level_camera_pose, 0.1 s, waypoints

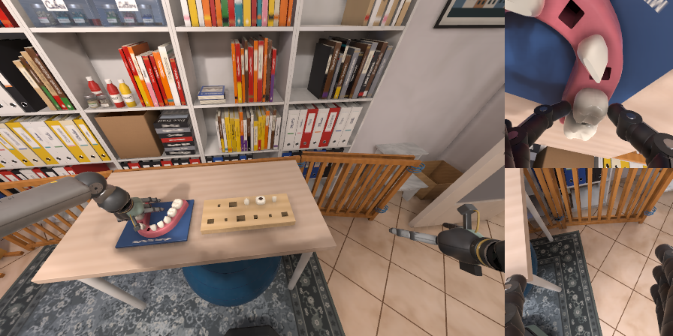R 506 479 256, 9 73 67, 100 -5 -8, 126, tips 0 -75 145, 23 74 147, 0 74 147, -23 74 147. L -486 631 421, -23 90 36, -83 1 -56, 36, tips 0 28 145, 23 -88 141, 0 -26 147, -23 -87 140. Base. Camera 1441, 0 66 75, 100 0 0
R626620314509573567600495492126t500500500i500500500m500500500r500500500 L379658355477590536417501444036t500500500i500500500m500500500r500500500 B500500500

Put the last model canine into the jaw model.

R627620314509573568600495492126 L379655355476590536417501444051t500507500i500490492m500494500r500489493
